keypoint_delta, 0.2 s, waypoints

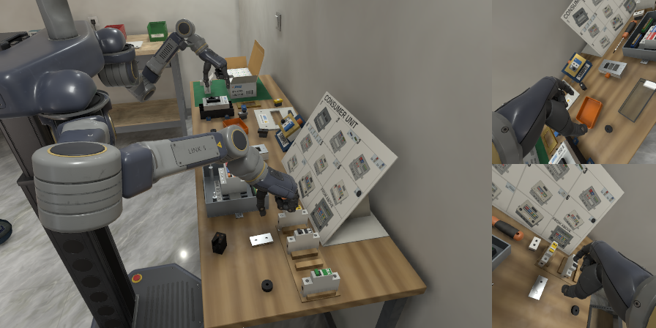R 60 520 568, 0 100 1, 99 0 16, 39, tips 15 10 125, 15 84 125, 7 44 74, -10 41 66, -21 39 60. L -129 430 1211, 0 100 0, -97 0 26, 49, tips 15 -3 124, 15 -91 126, 6 -44 74, -10 -40 66, -21 -39 60. Base. Camera 656, -2 56 83, 100 4 0

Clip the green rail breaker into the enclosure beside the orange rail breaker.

R524500453496501499505501500t500500500i500500500m500500500r500500499l501500499 L500500500504500499496500501t500500500i500500500m500500500r500500500l500499500 B500500500
